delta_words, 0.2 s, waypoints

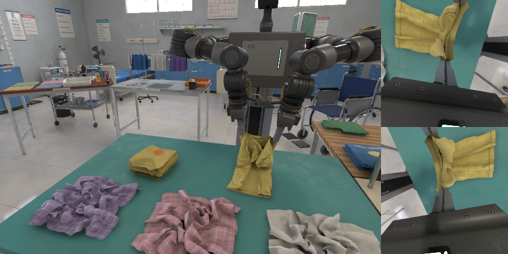R 204 331 777, 21 97 10, -33 17 -93, 2. L 326 339 733, -13 97 19, 36 -14 92, 2. Base. Camera 1277, 0 37 93, 100 0 0

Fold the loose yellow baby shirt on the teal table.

R left 7 down 1 near 18 tipaway 2 close 2 L left 6 down 1 near 17 tipaway 2 tipright 1 close 2 B500500500
